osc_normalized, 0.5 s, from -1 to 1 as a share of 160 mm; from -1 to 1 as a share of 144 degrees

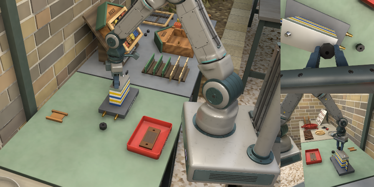R 466 -240 148, 0 0 -100, -20 98 0, 31. Base. Camera 339 897 944, 1 -80 -60, -100 -5 5

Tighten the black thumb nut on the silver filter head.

[0.002, -0.003, -0.008, 0.000, 0.000, -0.440, 1.00, 0.000, 0.000, 0.000]
